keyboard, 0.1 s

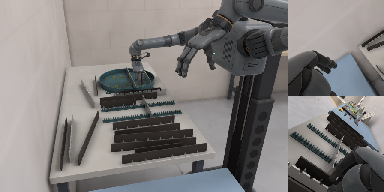R -24 624 1483, 1 100 -8, 17 -8 -98, 8, tips 17 34 124, 25 59 125, 6 59 125, -13 40 67. L 167 271 758, 0 100 -1, 95 1 32, 96, tips 17 13 122, 29 -106 123, 6 -107 125, -18 -107 121. Base. Camera 725, 0 44 90, 100 0 0

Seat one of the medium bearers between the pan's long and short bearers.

R> f7 s3 q1
